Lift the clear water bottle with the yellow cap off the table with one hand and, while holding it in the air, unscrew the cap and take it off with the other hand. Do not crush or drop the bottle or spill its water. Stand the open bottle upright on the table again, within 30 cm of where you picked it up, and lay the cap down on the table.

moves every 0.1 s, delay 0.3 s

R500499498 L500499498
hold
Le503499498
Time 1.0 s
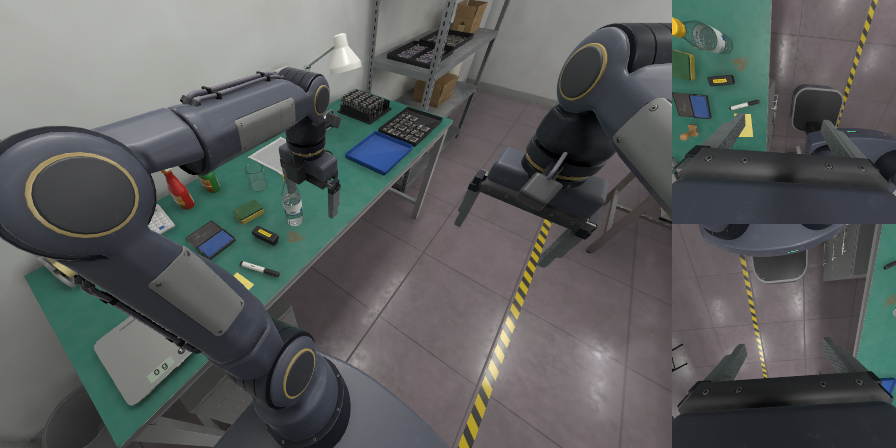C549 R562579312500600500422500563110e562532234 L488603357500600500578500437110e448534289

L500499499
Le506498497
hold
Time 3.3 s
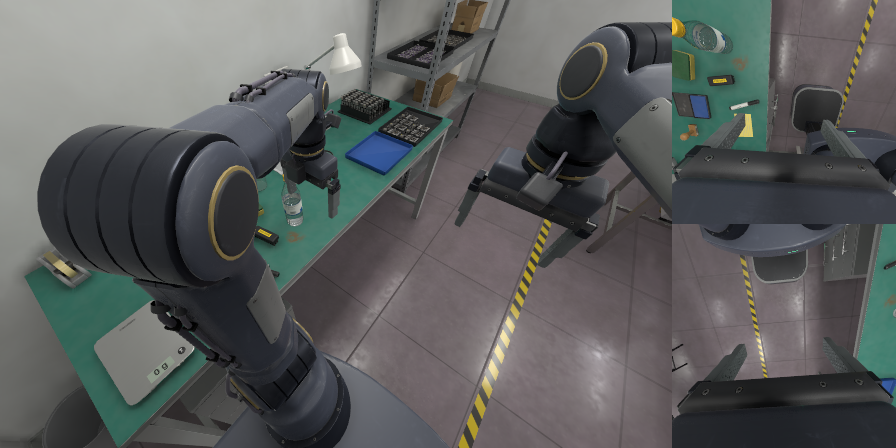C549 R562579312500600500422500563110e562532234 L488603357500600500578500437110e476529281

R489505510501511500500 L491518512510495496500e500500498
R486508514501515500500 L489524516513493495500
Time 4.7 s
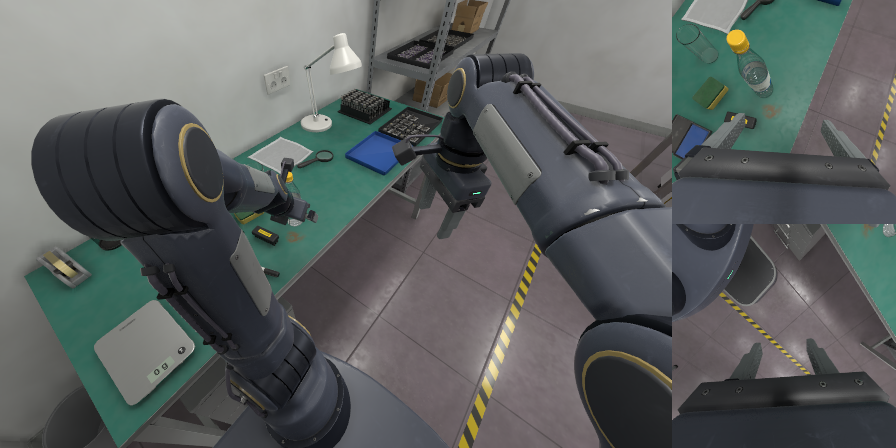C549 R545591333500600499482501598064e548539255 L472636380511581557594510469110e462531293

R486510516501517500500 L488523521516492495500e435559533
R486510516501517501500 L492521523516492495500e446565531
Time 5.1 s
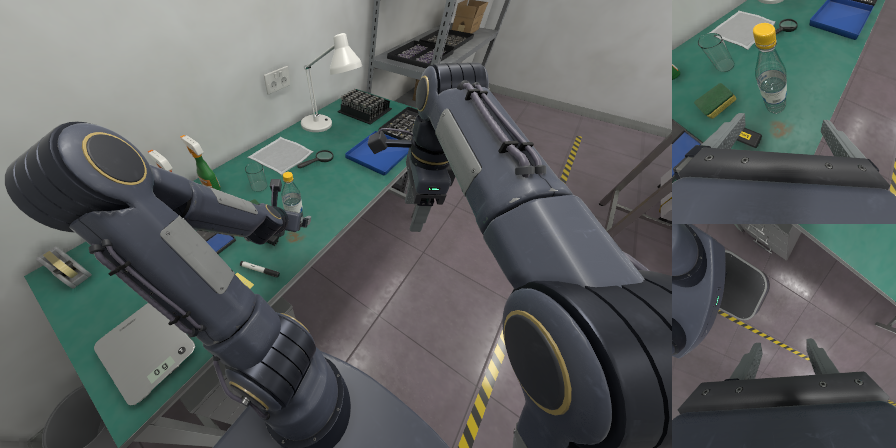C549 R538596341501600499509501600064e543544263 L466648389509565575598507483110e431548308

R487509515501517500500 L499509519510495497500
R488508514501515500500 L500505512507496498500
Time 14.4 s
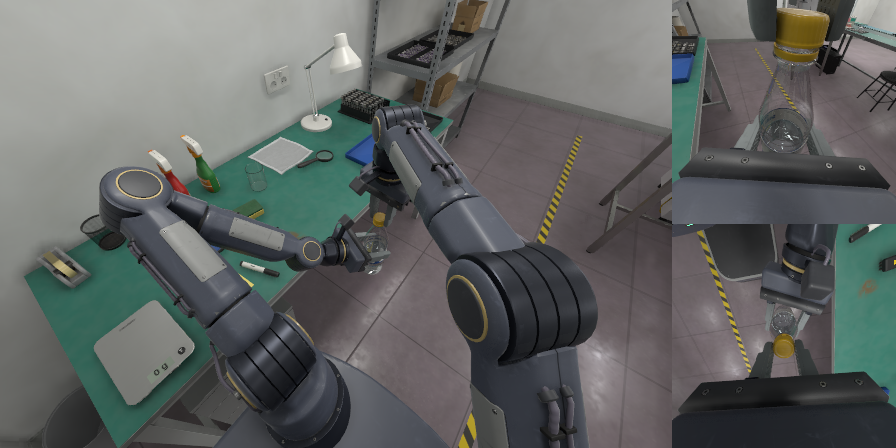C549 R527616355500600501421500561030e541557277 L532643357582540540544500410056e419576329

R501499497499448500500
R501499497499448500500
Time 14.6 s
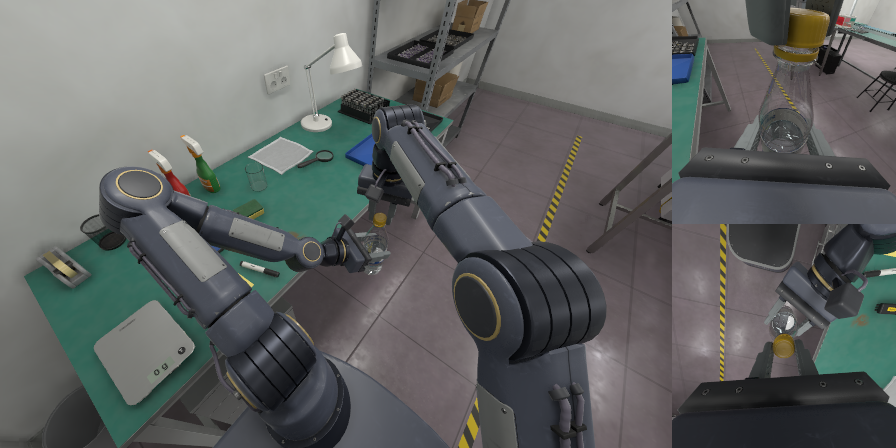C549 R527616355500600501403500526030e543557278 L532643357582540540544500410056e419576329

R501499497499448500500
R501499497500449500500
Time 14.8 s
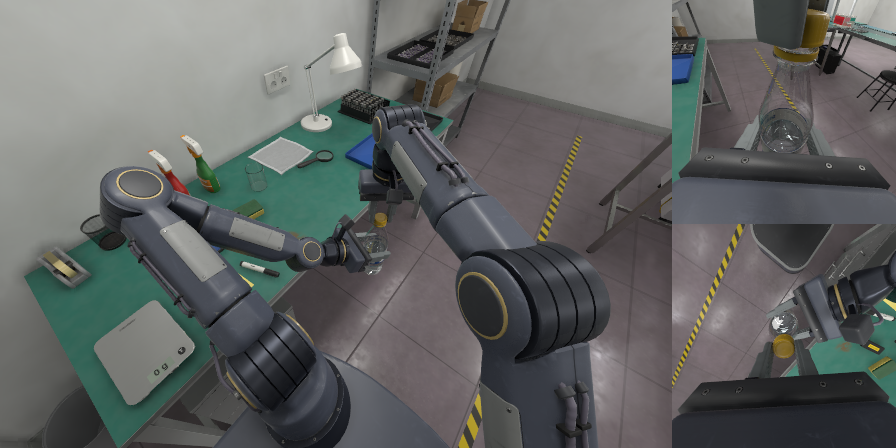C549 R527616355500600501401500487030e544557278 L532643357582540540544500410056e419576329

R501499497500448500500
R502498498500448499500
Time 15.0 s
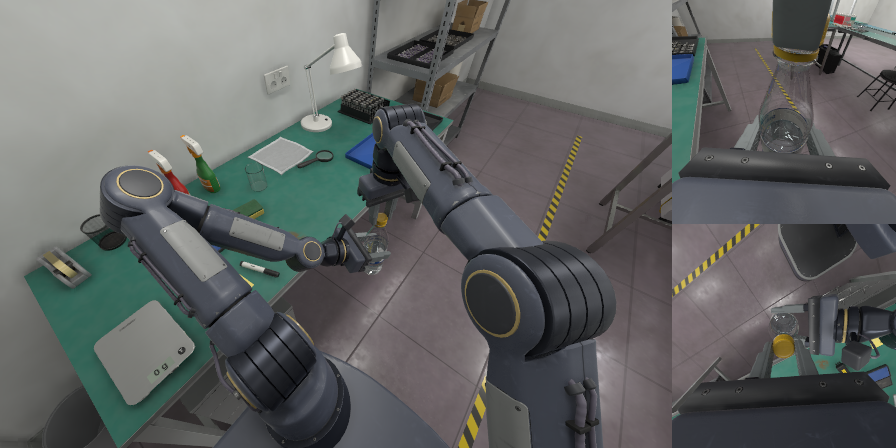C549 R527616355499600500414500450030e546557279 L532643357582541540544501410056e419575329

R502499498500448499500
R502499498500449500500
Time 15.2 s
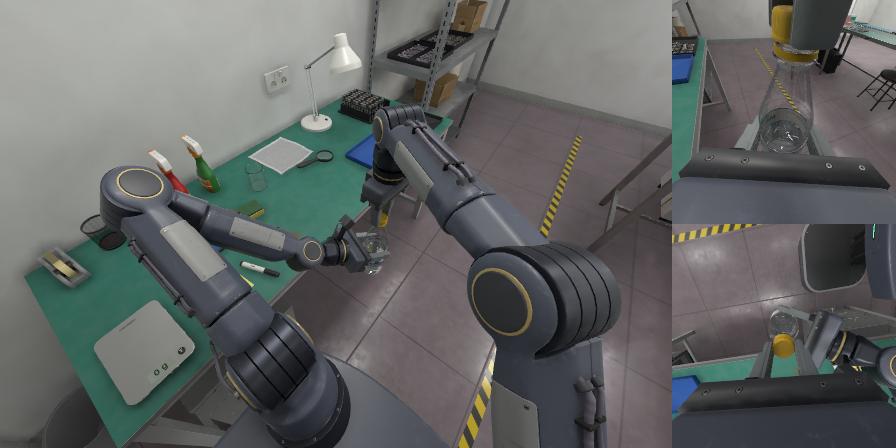C549 R527615355499600500439500421030e548557279 L532643357582541540544501410056e419575329

R502498498500448500500 L499499499
R502498498500447499500
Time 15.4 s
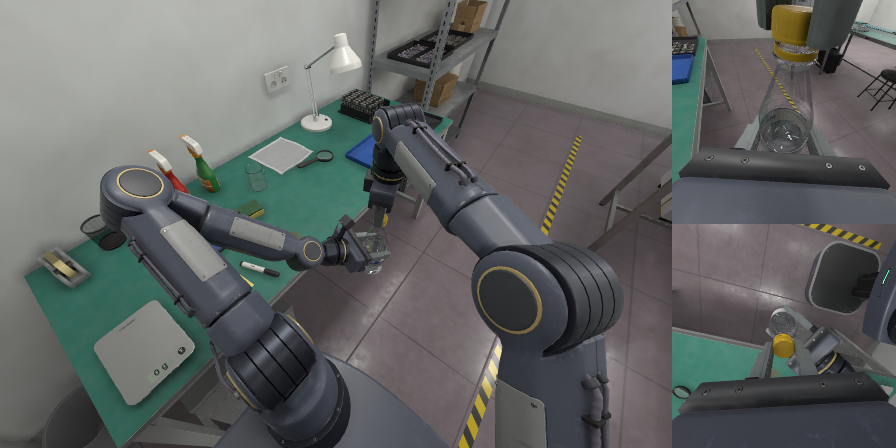C549 R527615355499600500475500403030e550558280 L532643357582541540544501410056e419575329

R501497498500449499500
R501497498500448500500
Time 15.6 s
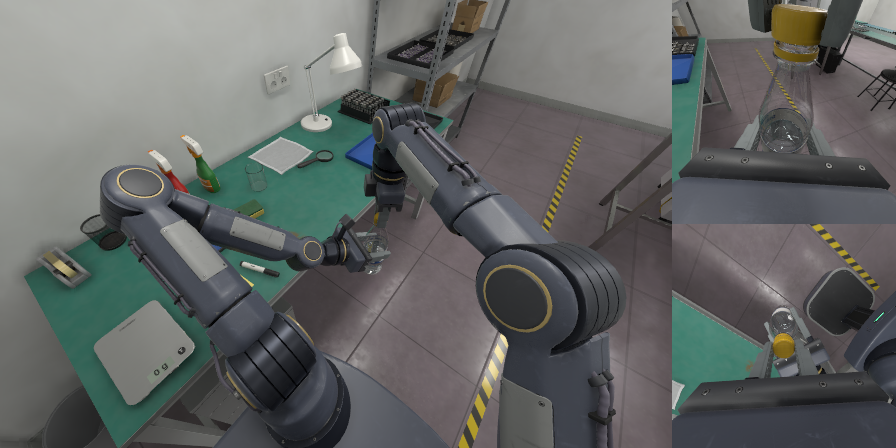C549 R527615355499600500514500401030e551558280 L532643357582541540544501410056e420575329

R502496499500448500500 L499499499499500500497
R502495499500451500500
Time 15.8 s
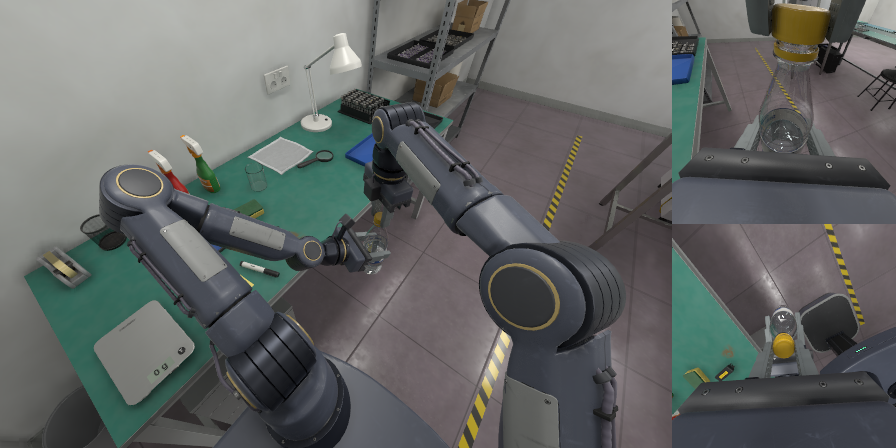C549 R527615355500600500551500414030e553559281 L532643357582541540544501410056e419575329

R501496498500462500500 L500499498500500499497
R500497498500476500500 L501499498500500499497
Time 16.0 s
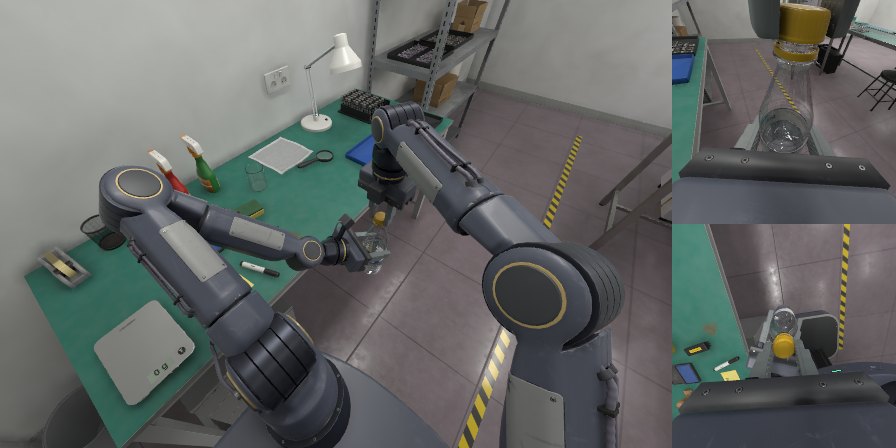C549 R527615355500600499580500440030e554560281 L532643357582541540544500410056e419575329

R500497498500488500500 L501499498500500499497
L500498498500500500497
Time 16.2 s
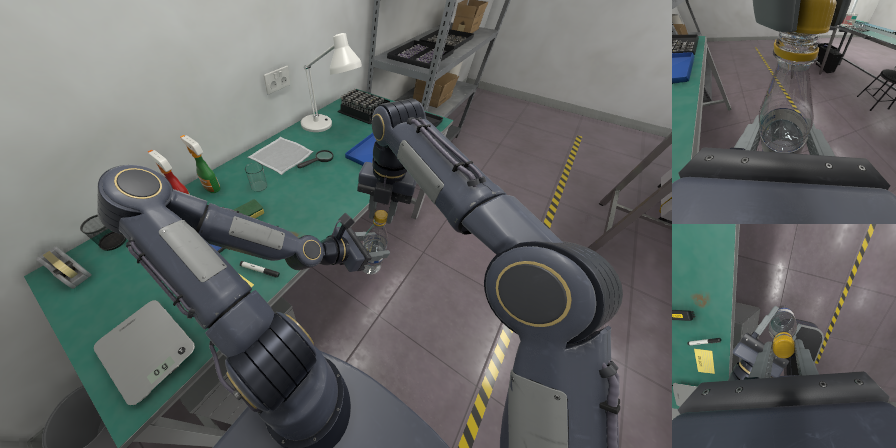C549 R527614355500600499596500471030e555561282 L531643358582541540544500410056e419575329

L500498498500500500497
L500498498501500500497
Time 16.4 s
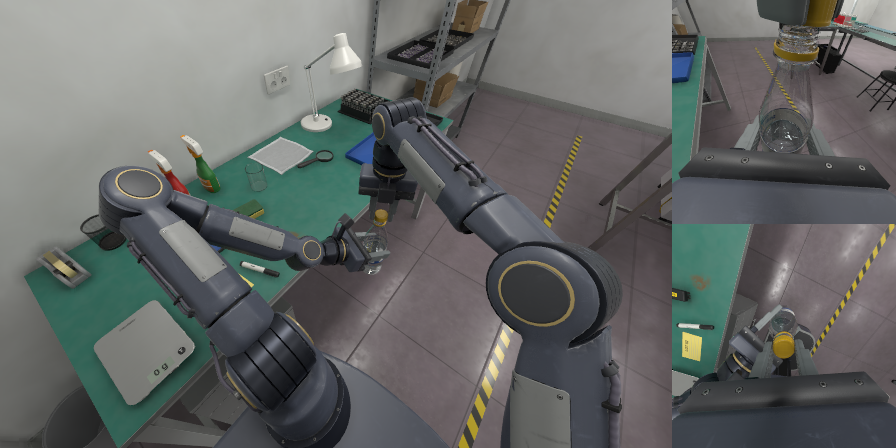C549 R527613355500600499599500485030e555561282 L532643357582541540544500410056e419575329

L500499499501500500497
L500499499500500500500
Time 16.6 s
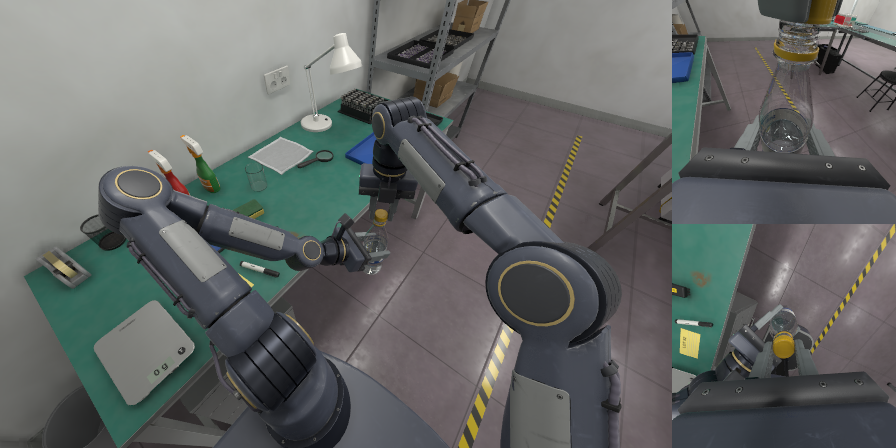C549 R527613355500600499599500486030e555561282 L532643357582541540544500410056e419575329

L500499499500500500497
hold
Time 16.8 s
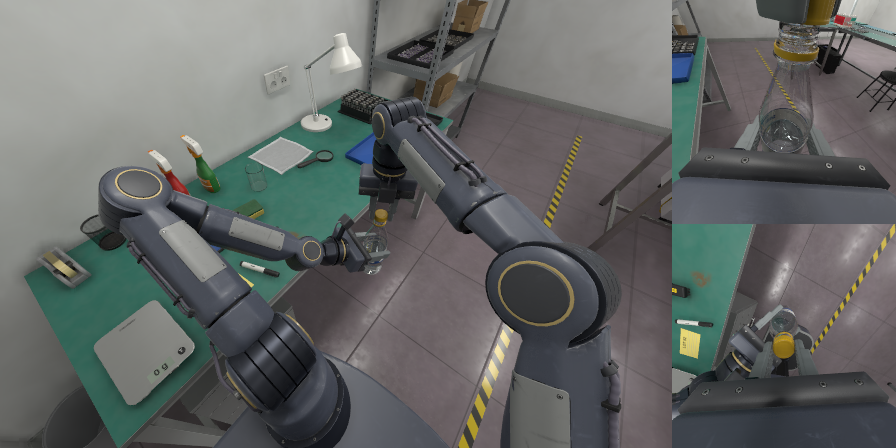C549 R527613355500600499599500486030e555561282 L531643357582541540544500410056e419575329

L500498498500500500497
hold
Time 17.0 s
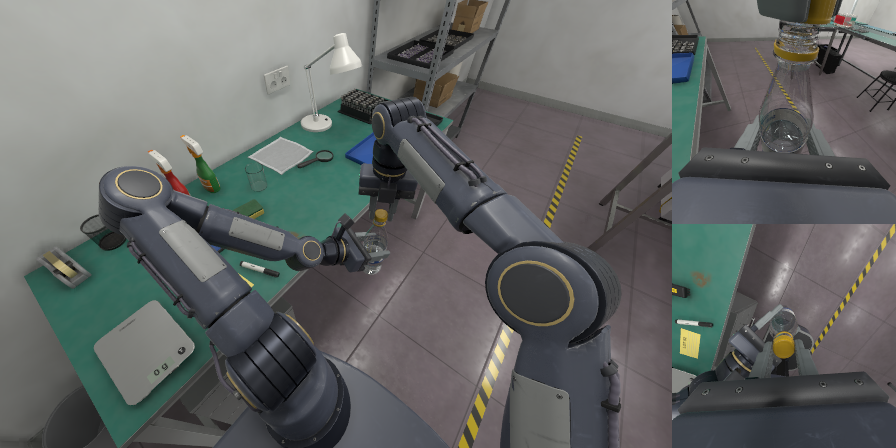C549 R527613355500600499599500486030e555561282 L532643357582541540544500410056e419576329

R501498498
R501492498
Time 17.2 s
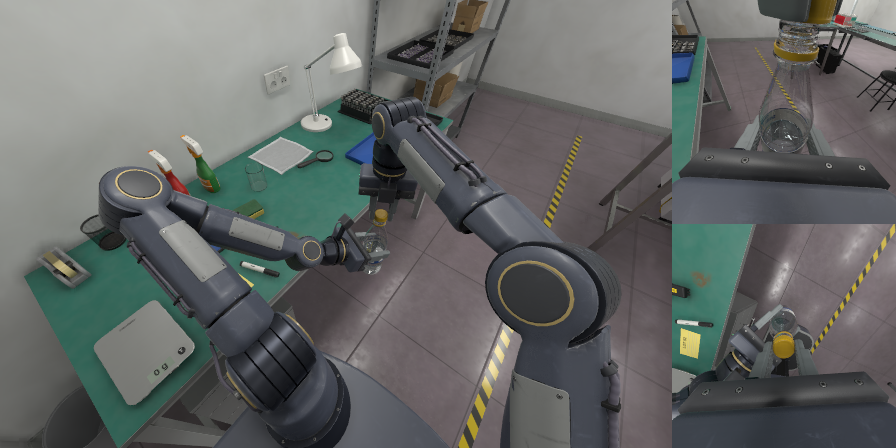C549 R527613355500600499599500486030e555561282 L531643357582541540544500410056e419575329

R500486499 L500499500
R499486499 L494499506500500500497
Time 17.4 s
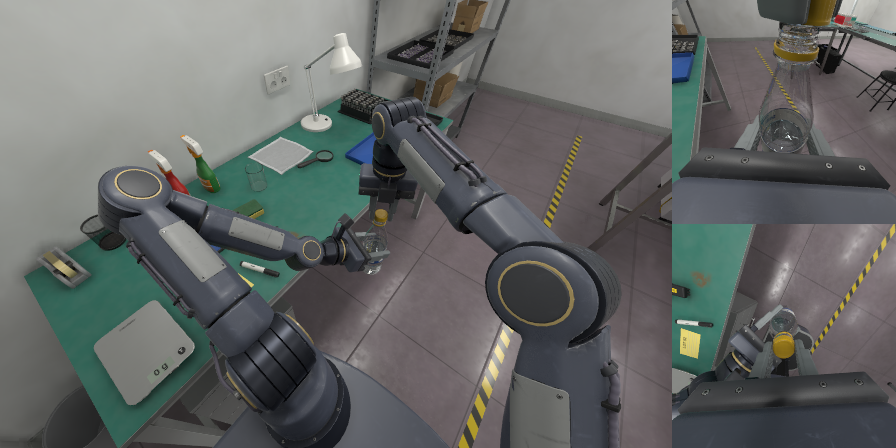C549 R527613355500600499599500486030e555561282 L531643357582541540544500410056e419575329

R500490498 L487500514500499500500
R500494498 L479500522
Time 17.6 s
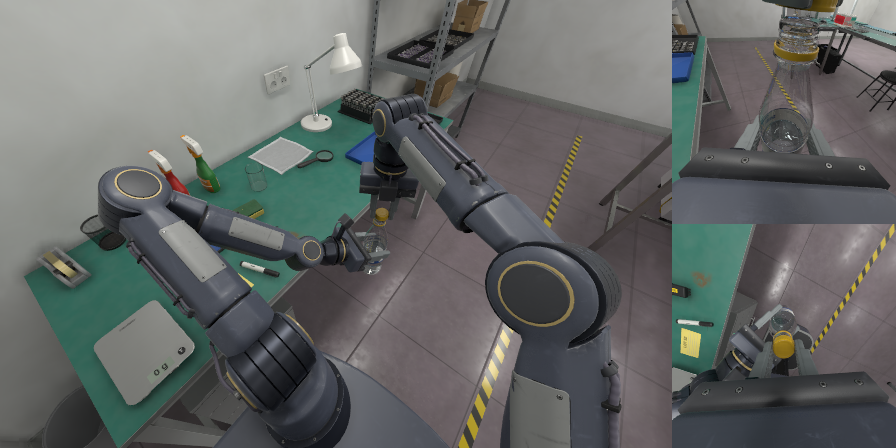C549 R527611355500600499599500486030e555561282 L531643357582541540544500410056e419575329

L474500529501499500497
R494504500501499500500 L469501535501498500500
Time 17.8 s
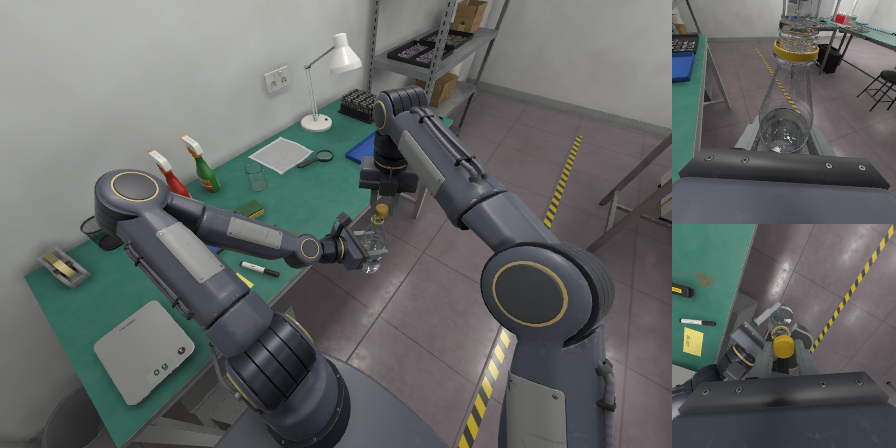C549 R527608355500600499599500486030e554561282 L530643360582541540544499410056e418576328

R487511502502497501500 L467501538
R479518503503496501500 L466501539500498499500
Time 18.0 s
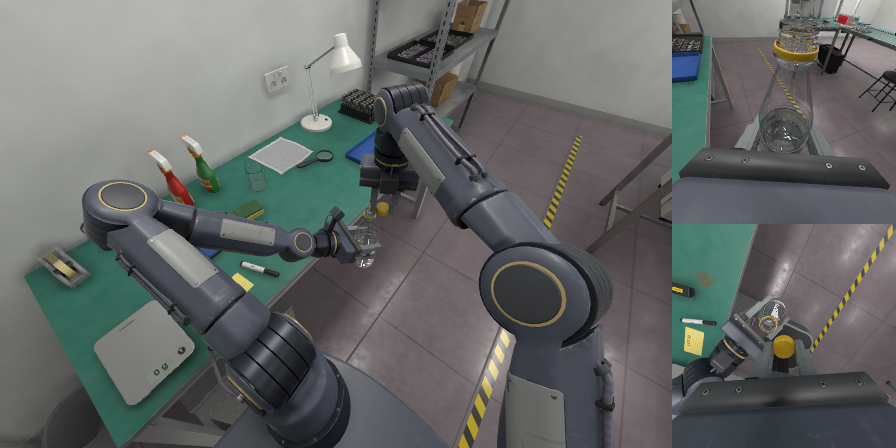C549 R527607355500600499599500486030e554561282 L525644365581541541545500411056e413579325

R473523505505495501500 L467500537
R468528506505494502500 L466500538501498500500
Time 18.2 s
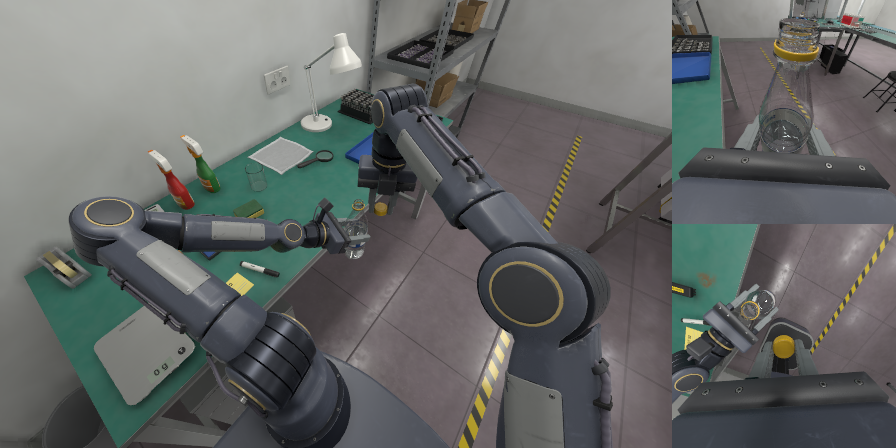C549 R525609356500600500599500487030e553561283 L518644374581541542546500411056e408584320

R464530507505493502500 L466501538e494522497
R462533507506493502500 L467501539500498500500e496520500
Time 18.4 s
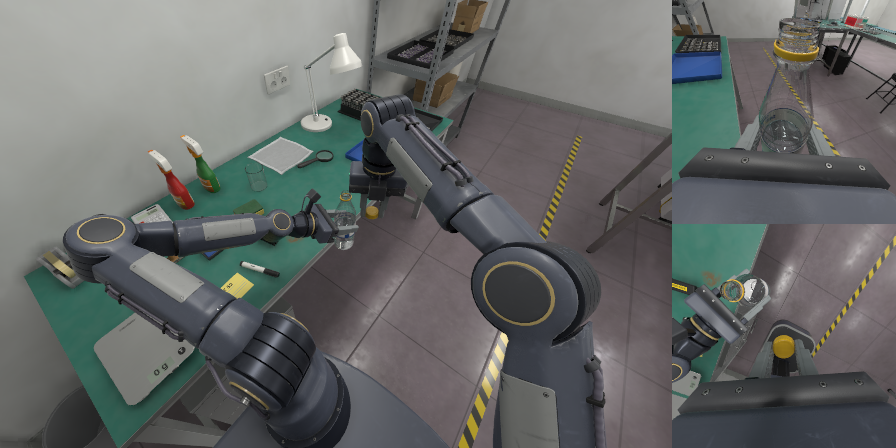C549 R520614357499600503600501491030e552562283 L511645382581541543547499412056e403591317

R463533507506493502500 L467500538e498520503
R465532507506494502500 L467500537500498500500
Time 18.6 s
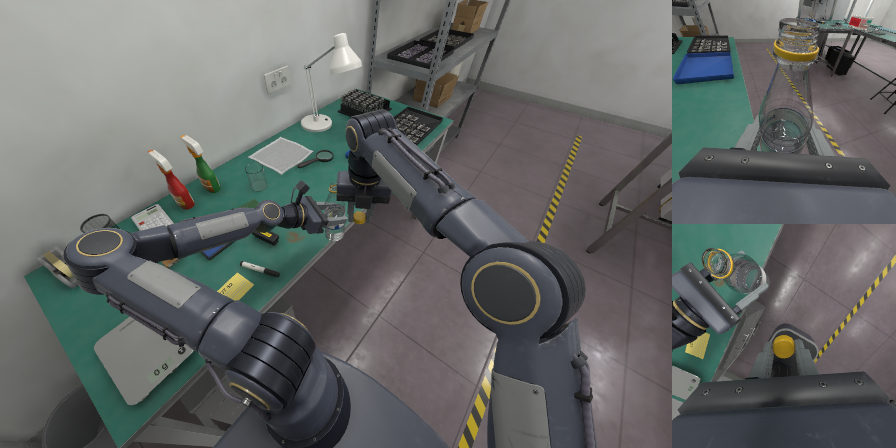C549 R513620359498600506600502496030e550563284 L503645391580541544548500412056e401597315

R464534506506493502500 L467500538501498500500
R466535505506493502500 L468500537501498500500
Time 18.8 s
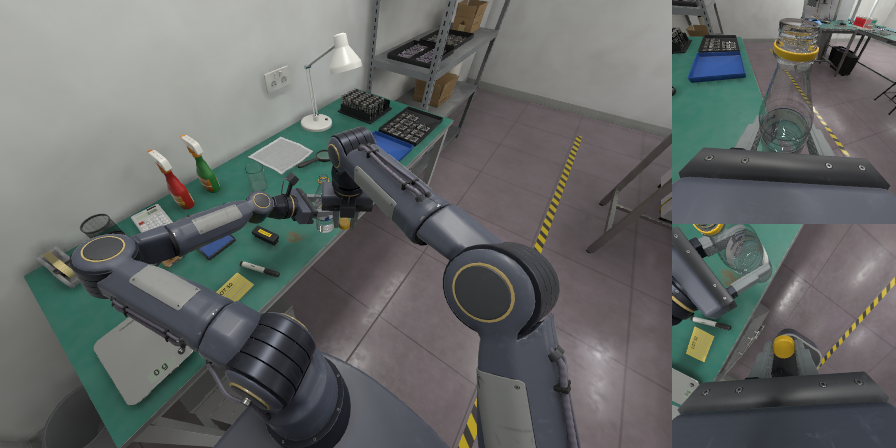C549 R504628360496599510600504501030e546566285 L496646400580541545549500413056e400602315

R466537505506493502500 L468502537
R467537504506493503500 L471506534500498500500
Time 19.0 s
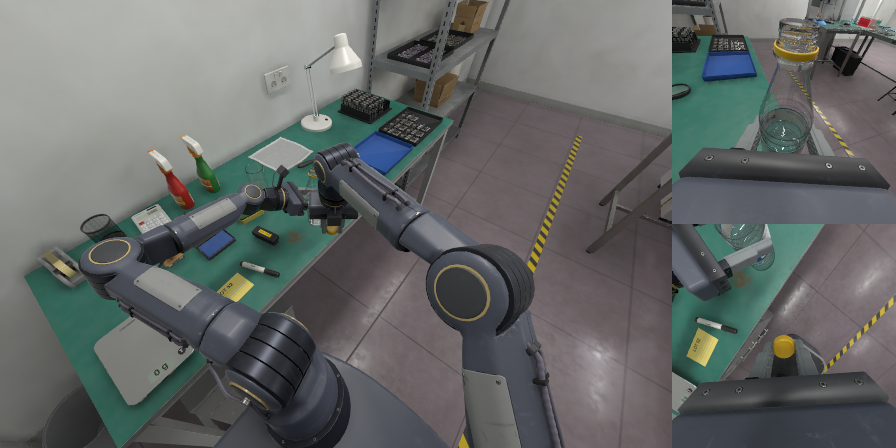C549 R496635362494599514600505506030e543569287 L488646409579541546550500414056e400606316

R468537504506493503500 L476512527
R469537503505493502500 L482519519501498500500
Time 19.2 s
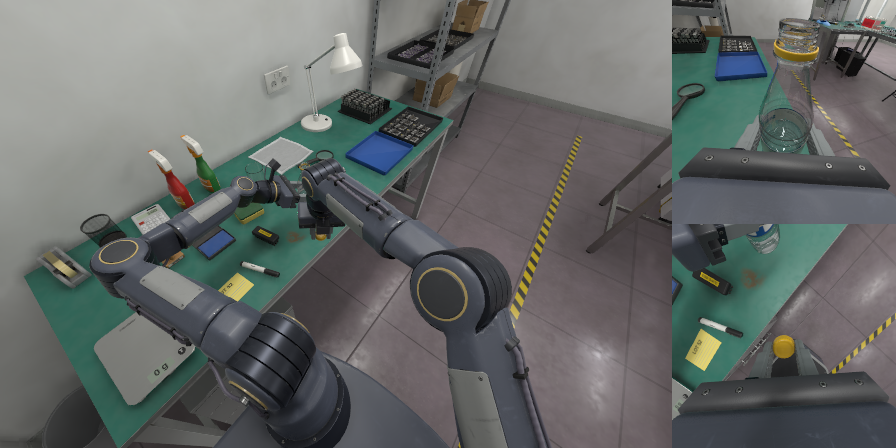C549 R489644364492598518599506512030e539573289 L481647417579541547551500414056e401610319

R468538503505494502500 L487523513
R472536504506494502500 L493520507500499500500
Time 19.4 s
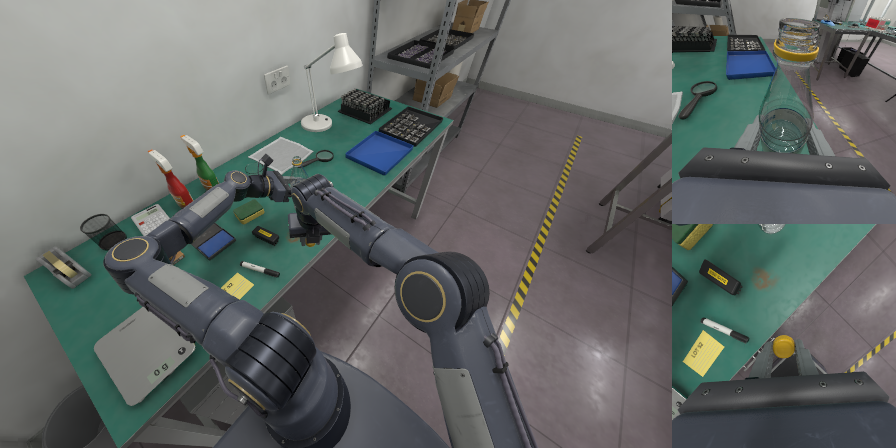C549 R482652365489597521598507518030e535578290 L475649425578541547552500415056e403613322

R477533504505495501500 L497514503
R485530505503497501500 L499509501
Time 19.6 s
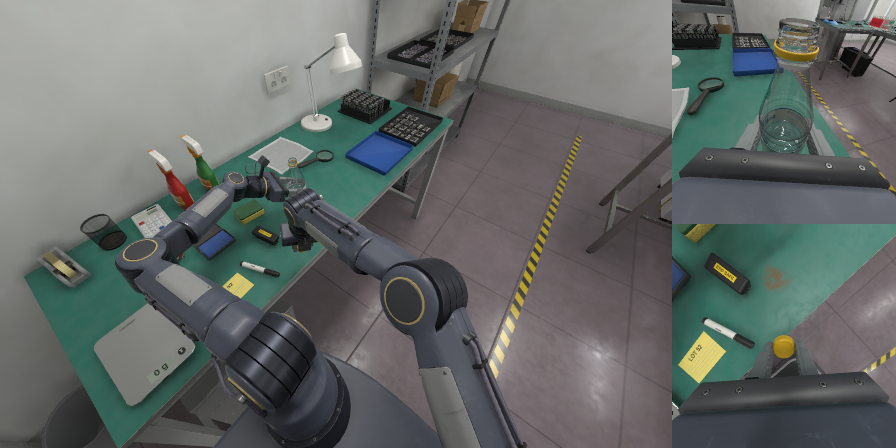C549 R474661366487596524597508523030e531584291 L471654429578540548553500415056e405617325

R490528505 L499507499
R495522504
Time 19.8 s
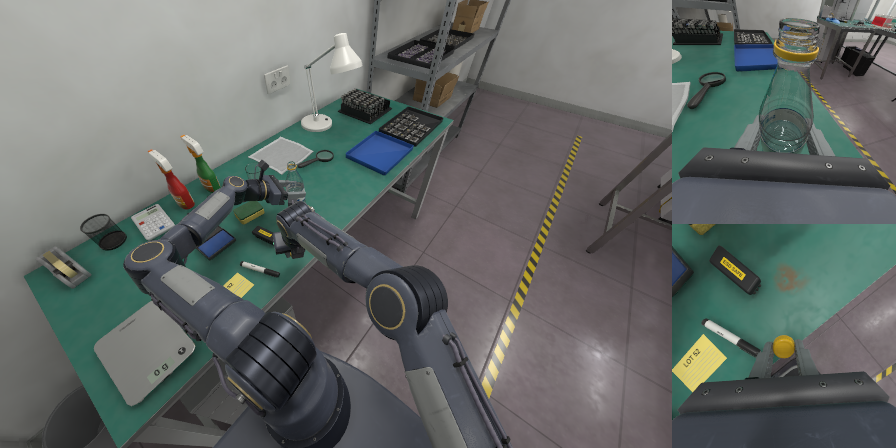C549 R468669367485595527596508528030e527590292 L470658430578540549553500415056e406621326

R498516502
R500511501
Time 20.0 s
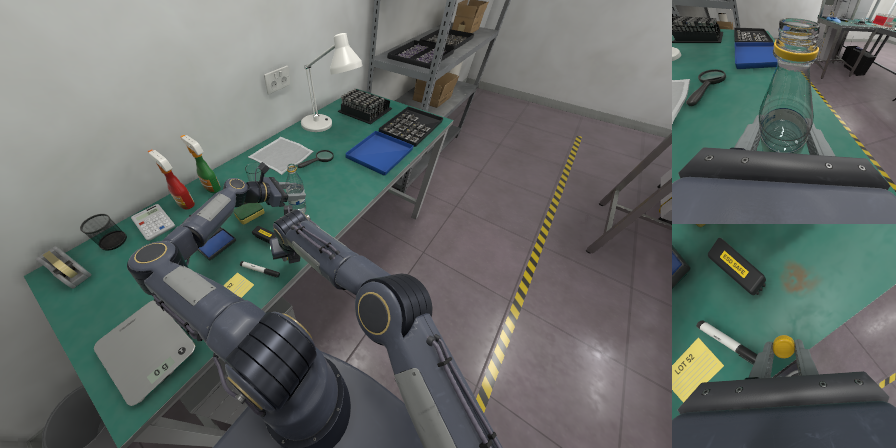C549 R465676369484594528595508529030e523597293 L470661431577540549553500415056e407623326

R500508499
R500504498
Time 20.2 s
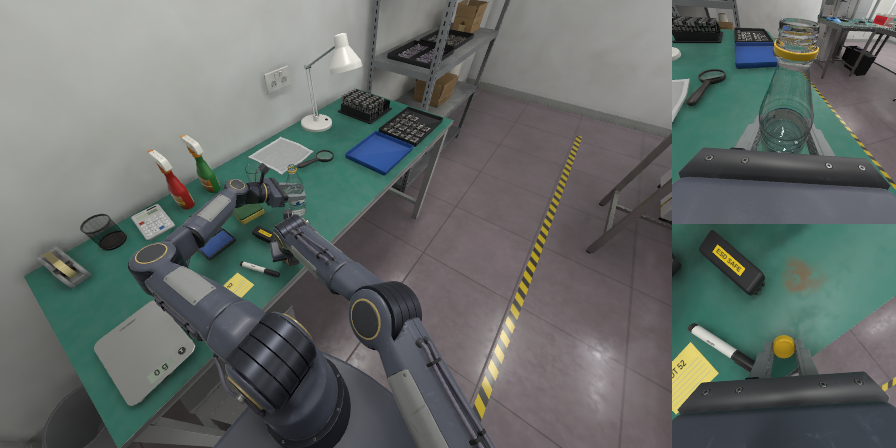C549 R464680370483594528595508529030e521603293 L470661431577540549553500415056e407623327

hold
hold
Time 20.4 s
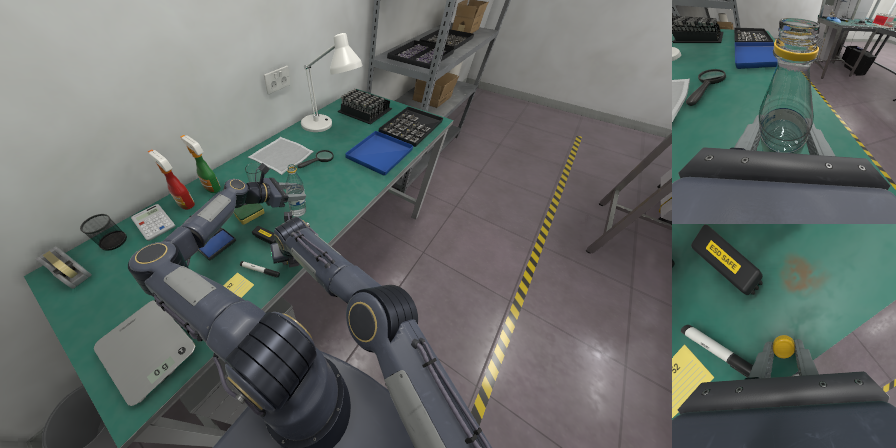C549 R464683370483594528595508529030e520606293 L470661431577540549553500415056e407623327

L500498499
hold
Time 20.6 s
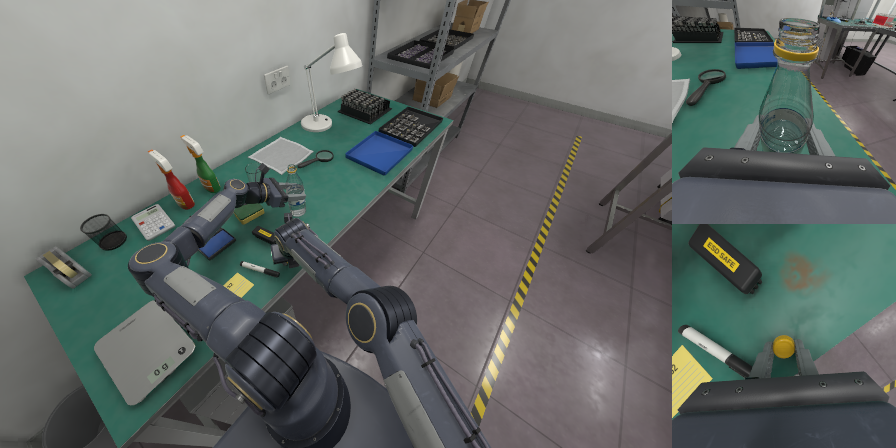C549 R464683370483594529595508529030e520607293 L470661431577540549553500415056e407623327

hold
hold
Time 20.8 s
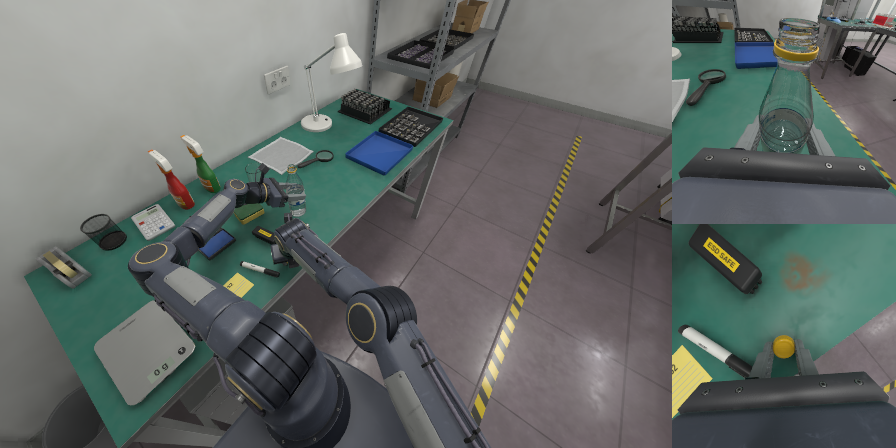C549 R464683370483594529595508529030e520607293 L470661431577540549553500415056e407623327

L500499498501500500514
hold
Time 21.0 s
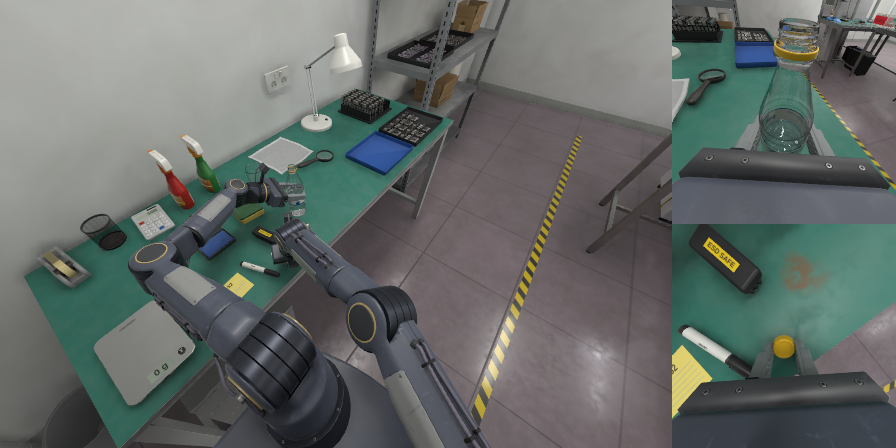C549 R464683370483594529595508529030e520607293 L470661431577540549553500415056e407623327

hold
L500499499
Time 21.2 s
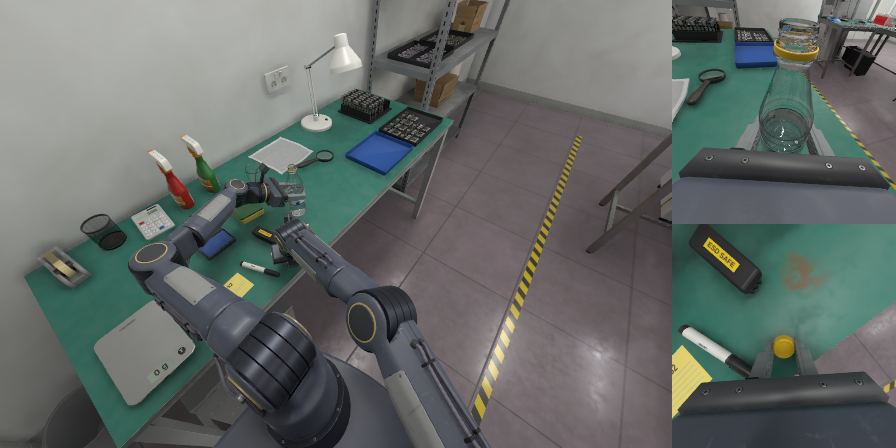C549 R464683370483594529595508529030e520607293 L470661431577540549553500415056e407623327

hold
hold
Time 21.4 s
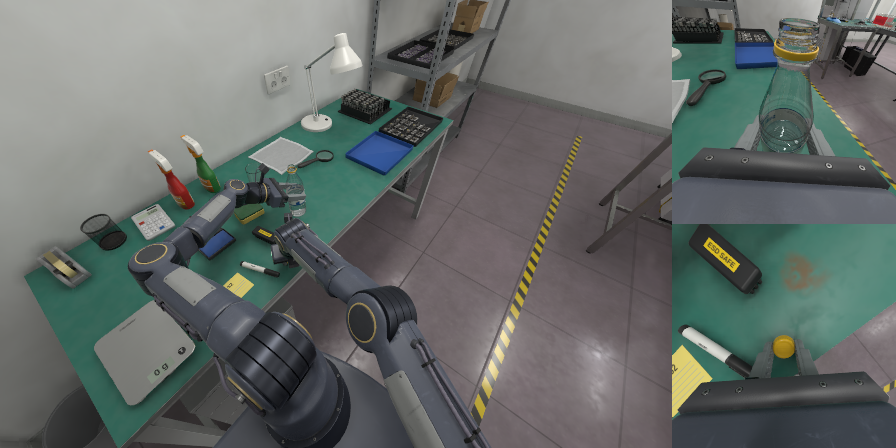C549 R464683370483594529595508529030e520607293 L470661431577540549553500415063e406623326

R501500498500500500522 L501498499500500500526
hold
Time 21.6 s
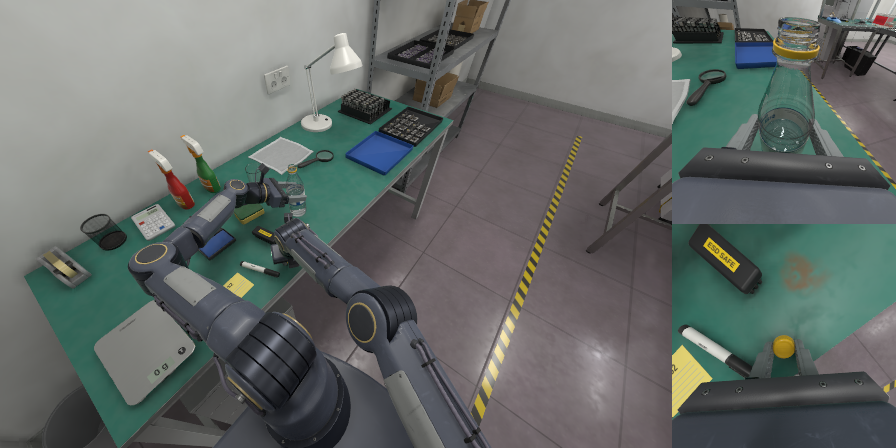C549 R464683370483594529595508529030e520607293 L470661431577540549553500415070e407623326

L500499498
hold
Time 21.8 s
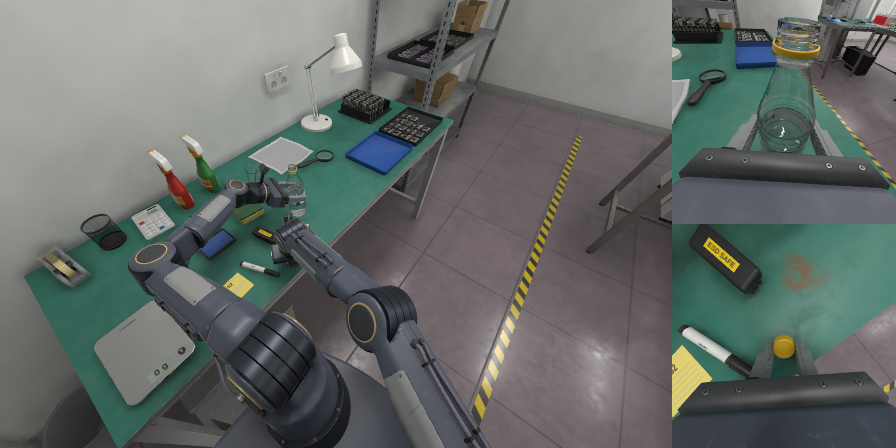C549 R464683370483594529595508529030e520607293 L470661431577540549553500415077e407623327

hold
hold
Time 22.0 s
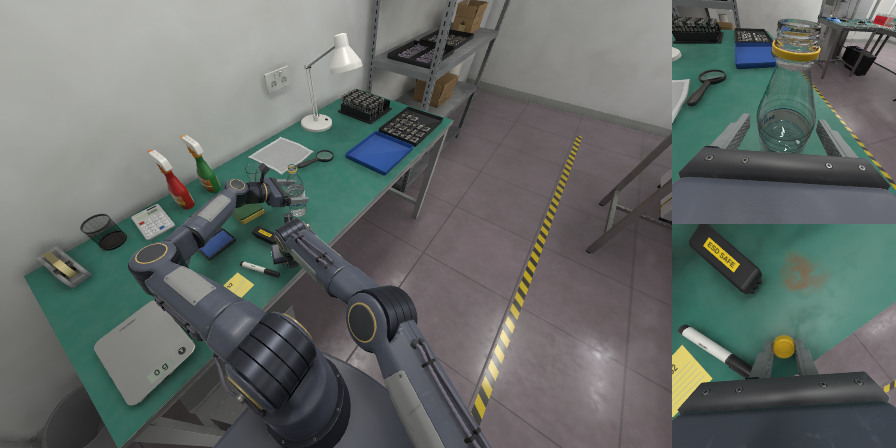C549 R464683370483594529595508529030e520607293 L470661431577540549553500415096e407623327

hold
R501500499
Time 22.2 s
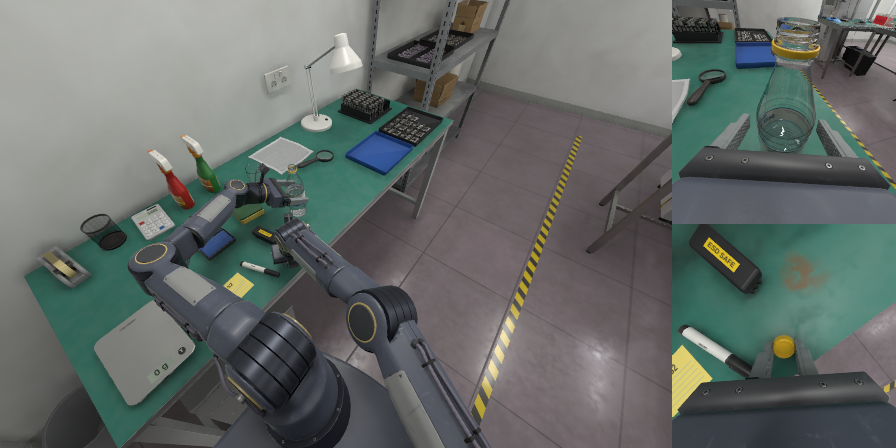C549 R464683370483594529595508529030e520606293 L470661431577540549553500415096e407623326

hold
hold
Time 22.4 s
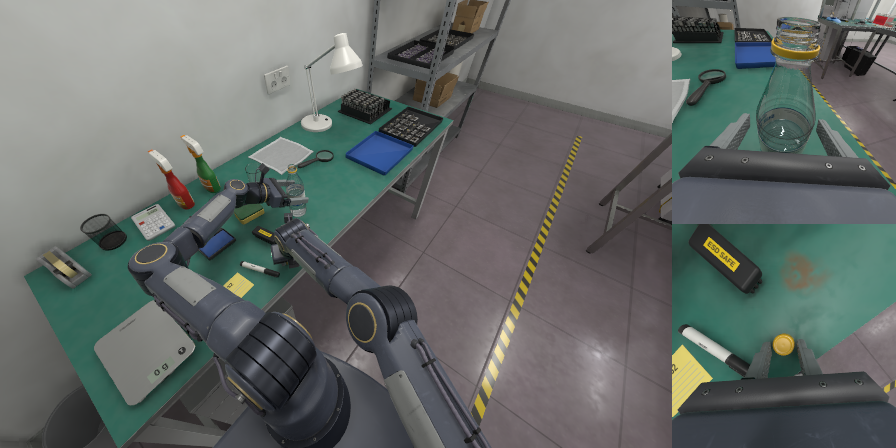C549 R464683370483594529595508529044e520607293 L470661431577540549553500415096e407623327

R502497499 L497499497
R502489499 L489498492
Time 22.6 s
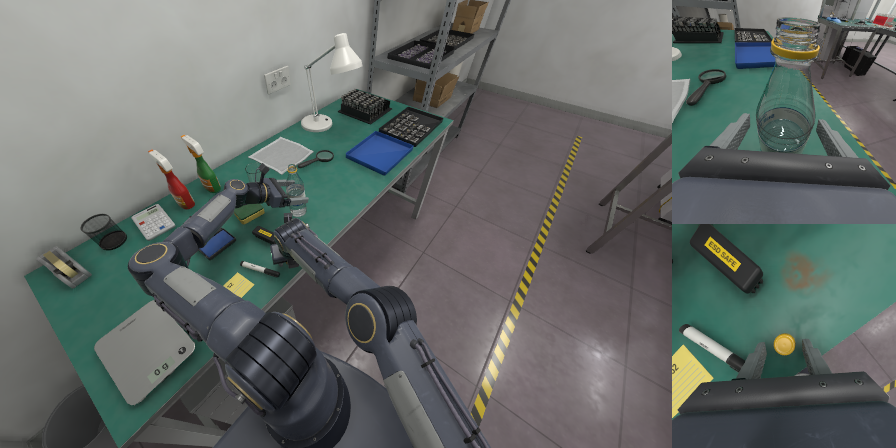C549 R464683370483594528595508529052e520607293 L470661431577540549553500415096e407623327

R500477499 L480497486
R500466498 L471494480500500500500
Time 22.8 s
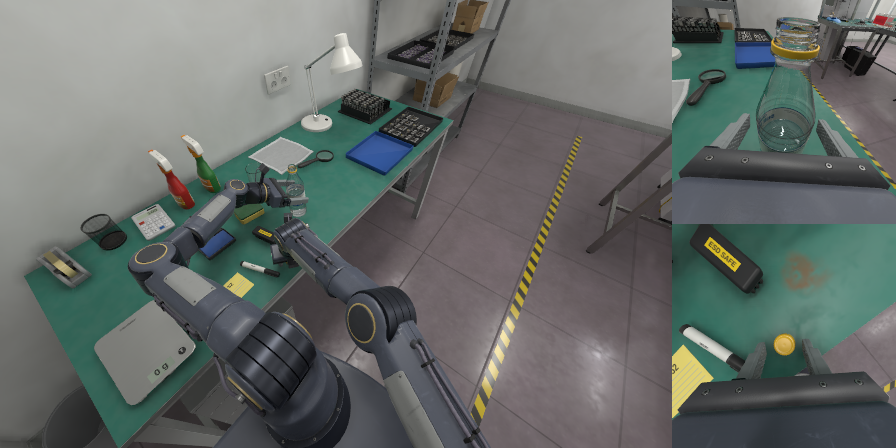C549 R464683370483594528595508529052e520607293 L470661431577540549553500415096e407623327

R500461498 L466491477
R500461498 L467487477
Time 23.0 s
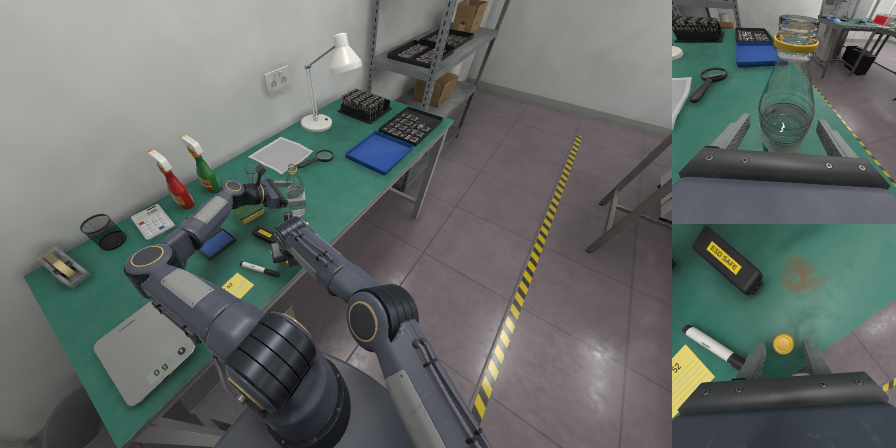C549 R464680370484594528595508529052e520605293 L466661428577540549553500415096e405623325

R500466498 L472485480
R501474499 L480487486
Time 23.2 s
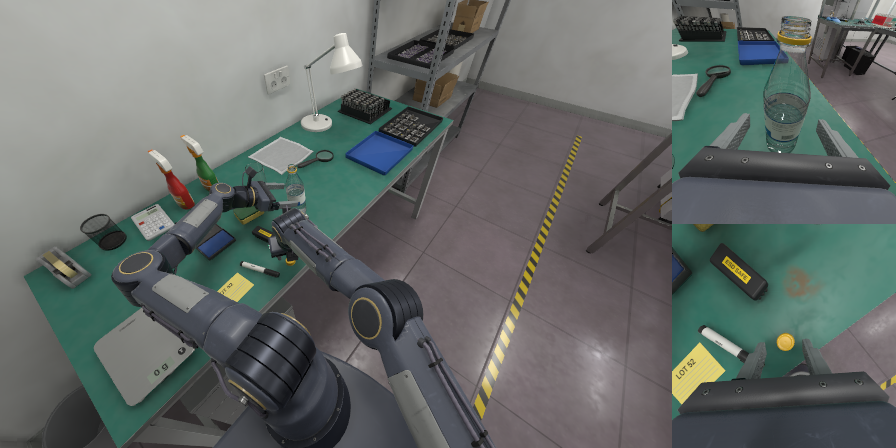C549 R464672370483594529595508529052e521601292 L459660424577540549554500416096e403622320

R501484499 L488491491
R501493498
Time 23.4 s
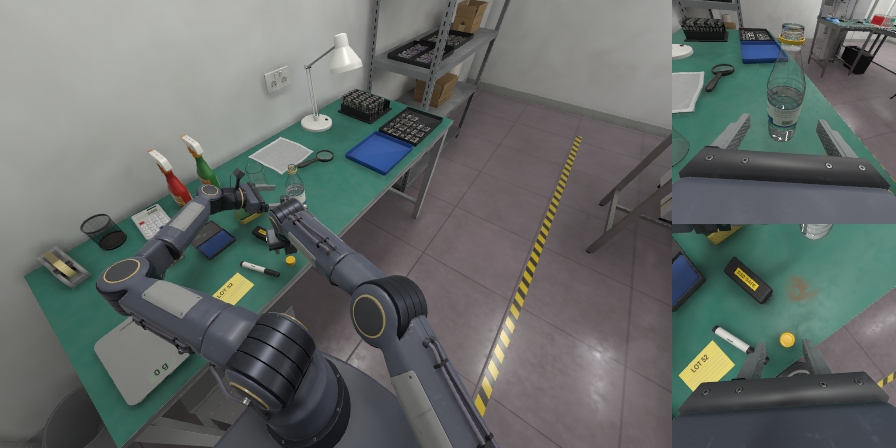C549 R464664370483594529595508529052e521596292 L452657420577540549554500416096e400620315

hold
hold
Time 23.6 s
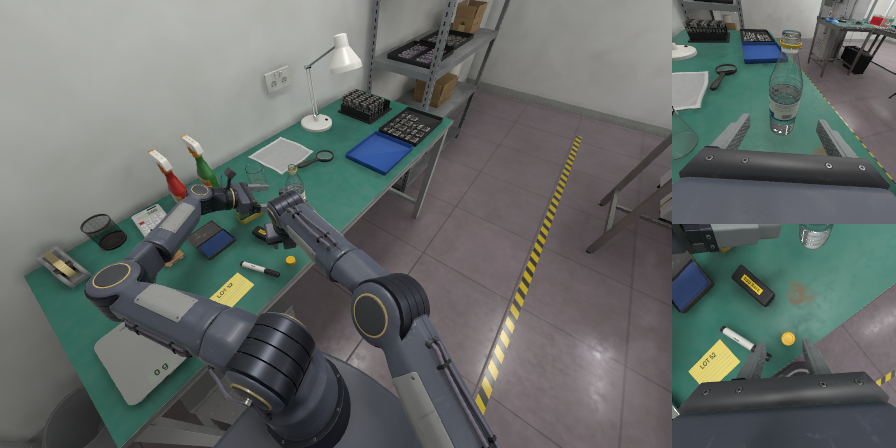C549 R464659371483594529595508529052e521594291 L448654417577540549553500416096e398618311

hold
L500498499
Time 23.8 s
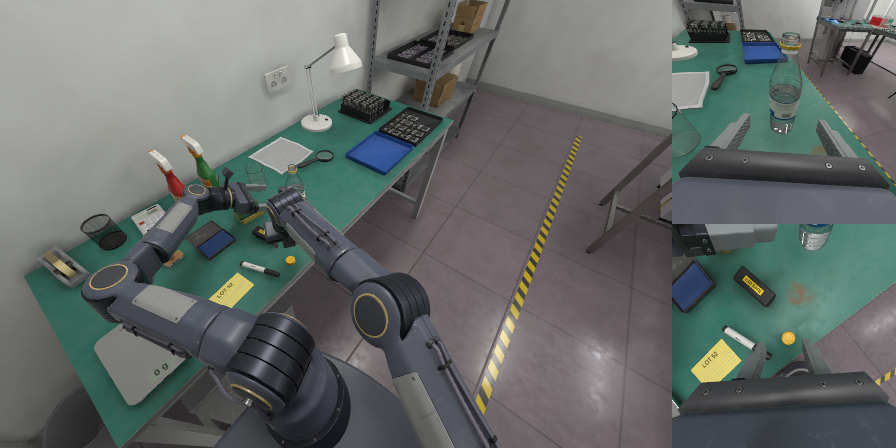C549 R464659370483594528595508530052e521593291 L448654417577540549553500416096e398618310

hold
hold
hold
